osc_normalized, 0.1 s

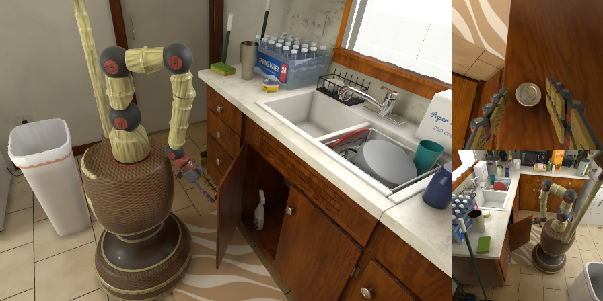R 326 -229 582, 47 -47 -75, 71 70 0, 56. Camera -130 -1106 1528, 41 71 -57, 87 -49 3

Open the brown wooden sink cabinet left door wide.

[-0.009, 0.006, 0.033, 0.012, 0.010, 0.014, 0.16]
